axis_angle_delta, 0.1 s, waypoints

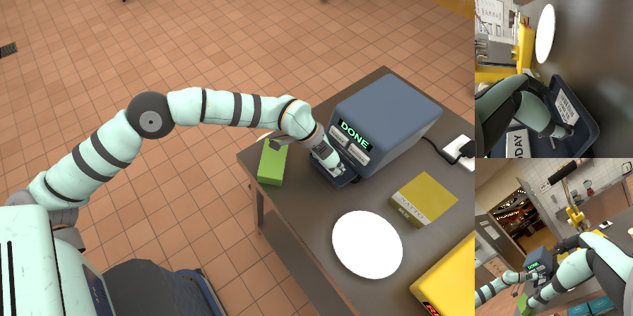R 381 -260 323, 39 90 -20, 92 -39 0, 81, tips 13 -10 103, 18 89 104, 3 90 105. L 733 22 32, 50 2 -87, -2 100 1, 35, tips 13 -6 105, 13 -71 106, 5 -37 62. Camera 389 -148 647, 21 46 -86, 83 -54 -8

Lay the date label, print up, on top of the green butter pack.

right position: 0.0 0.0 0.0; rotation: -0.71 -0.69 -0.13 0.1
left position: 0.0 0.0 -0.5; rotation: -0.28 -0.42 0.87 0.4; gripper: 3.5; thumb: 0.0 0.1 0.0; index: 0.0 0.0 0.0; middle: 0.0 0.1 0.0
